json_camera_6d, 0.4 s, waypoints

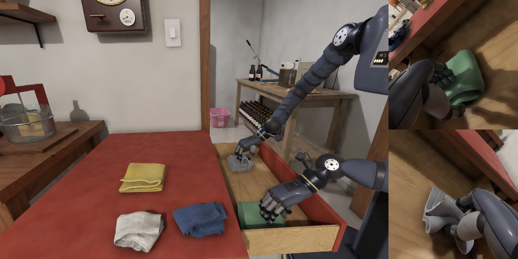R 247 153 889, -15 93 34, -99 -12 -9, 9, tips 15 34 125, 22 58 126, 4 58 125, -12 53 121, -27 54 109. L 260 271 572, -11 93 34, 99 9 8, 52, tips 15 -14 124, 21 -80 125, 4 -80 125, -12 -81 121, -28 -82 109. Base. Camera 1161, -3 -94 -35
{"right": {"position": [0.247, 0.153, 0.889], "rotation": [0.042, 0.350, -0.936, -0.988, -0.125, -0.091], "gripper": 0.009, "thumb": [0.015, 0.034, 0.125], "index": [0.022, 0.058, 0.126], "middle": [0.004, 0.058, 0.125], "ring": [-0.012, 0.053, 0.121], "little": [-0.027, 0.054, 0.109]}, "left": {"position": [0.260, 0.271, 0.572], "rotation": [-0.041, -0.344, 0.938, 0.993, 0.091, 0.077], "gripper": 0.052, "thumb": [0.015, -0.014, 0.124], "index": [0.021, -0.080, 0.125], "middle": [0.004, -0.080, 0.125], "ring": [-0.012, -0.081, 0.121], "little": [-0.028, -0.082, 0.109]}, "base": [0.000, 0.000, 0.000]}

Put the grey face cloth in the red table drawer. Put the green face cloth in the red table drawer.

{"right": {"position": [0.251, 0.152, 0.889], "rotation": [0.046, 0.349, -0.936, -0.992, -0.097, -0.085], "gripper": 0.009, "thumb": [0.015, 0.033, 0.124], "index": [0.021, 0.061, 0.125], "middle": [0.004, 0.061, 0.125], "ring": [-0.013, 0.062, 0.122], "little": [-0.027, 0.060, 0.109]}, "left": {"position": [0.258, 0.273, 0.573], "rotation": [-0.041, -0.345, 0.938, 0.993, 0.090, 0.077], "gripper": 0.052, "thumb": [0.015, -0.013, 0.124], "index": [0.021, -0.081, 0.125], "middle": [0.004, -0.080, 0.125], "ring": [-0.012, -0.081, 0.121], "little": [-0.028, -0.083, 0.109]}, "base": [0.000, 0.000, 0.000]}
